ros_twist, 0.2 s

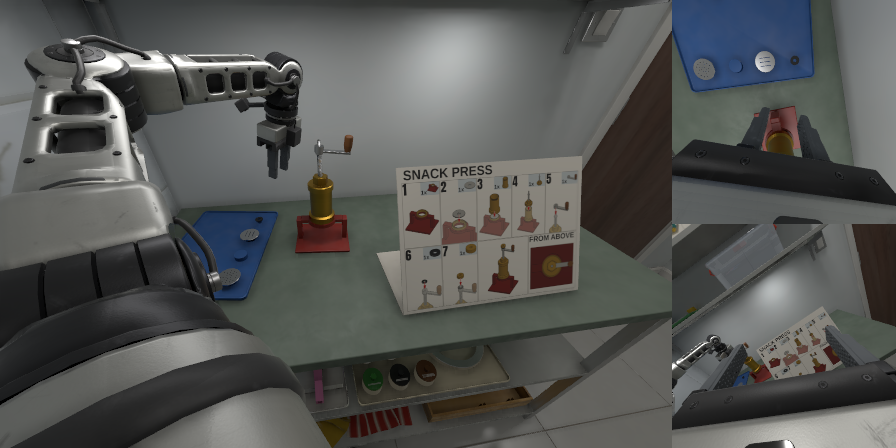R 407 -124 1218, 68 73 -7, 68 -66 -31, 110. L 352 593 990, -8 20 -98, 88 48 2, 40. Base. Head 50 36. Camera 96 67 1231, 52 62 -59, 76 -64 0

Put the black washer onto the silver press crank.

right_twist: {linear: {x: 0.000, y: 0.000, z: 0.000}, angular: {x: 0.00, y: 0.00, z: 0.00}}
right_gripper: {position: 0.110}
left_twist: {linear: {x: -0.039, y: 0.090, z: -0.130}, angular: {x: 0.11, y: -0.06, z: -1.17}}
left_gripper: {position: 0.040}
cmd_vel: {linear: {x: 0.000, y: 0.000}, angular: {z: 0.00}}
head: {pan: 0.00, tilt: 0.00}
